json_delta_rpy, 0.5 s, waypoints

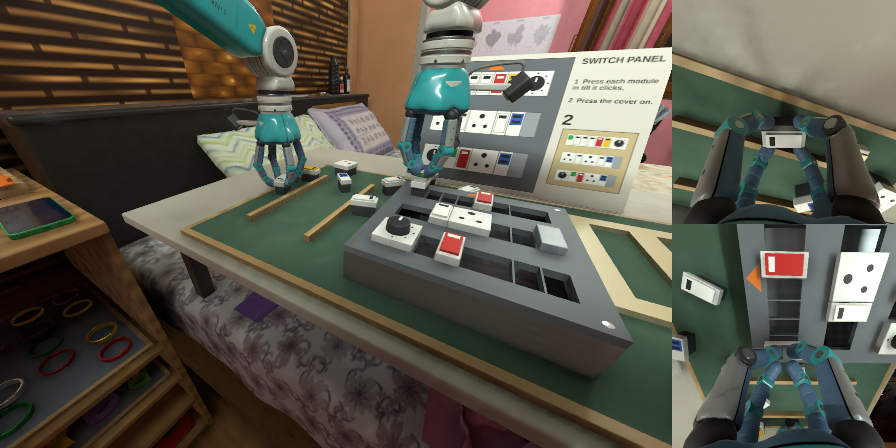R 550 -22 100, 0 0 -100, -48 88 0, 12, tips 0 -12 123, 13 0 124, 0 13 124, -13 0 123. L 606 246 39, 0 1 -100, 67 74 1, 33, tips 0 23 123, 23 0 123, 0 -24 123, -24 0 123. Camera 165 22 207, 84 21 -50, 24 -97 0

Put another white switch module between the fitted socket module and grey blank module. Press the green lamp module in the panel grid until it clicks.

{"right": {"position": {"x": 0.5, "y": -0.5, "z": -26.5}, "grip": 0.00, "thumb": {"thumb_x": 0.0, "thumb_y": 11.3, "thumb_z": -5.0}, "index": {"index_x": -17.4, "index_y": 0.0, "index_z": -8.2}, "middle": {"middle_x": 0.0, "middle_y": -16.9, "middle_z": -8.5}, "ring": {"ring_x": 16.8, "ring_y": 0.0, "ring_z": -7.9}}, "left": {"position": {"x": -1.0, "y": -2.2, "z": 9.6}, "rotation": {"roll": 0.0, "pitch": 0.1, "yaw": -1.7}, "grip": 0.11, "thumb": {"thumb_x": 0.0, "thumb_y": -12.9, "thumb_z": -5.5}, "index": {"index_x": -16.4, "index_y": 0.0, "index_z": -7.5}, "middle": {"middle_x": 0.0, "middle_y": 16.4, "middle_z": -7.5}, "ring": {"ring_x": 16.5, "ring_y": 0.0, "ring_z": -7.5}}}
